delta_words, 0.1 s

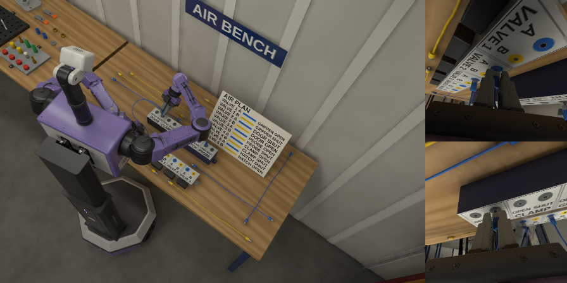R -99 1558 1016, -40 83 -39, 70 0 -71, 13. L -175 1588 853, 59 80 -5, 9 0 100, 13. Base. Camera 1657, 9 87 48, 99 -11 0

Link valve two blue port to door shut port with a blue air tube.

R right 1 down 11 tipaway 0 close 13 L down 12 tipaway 0 close 13 B500500500
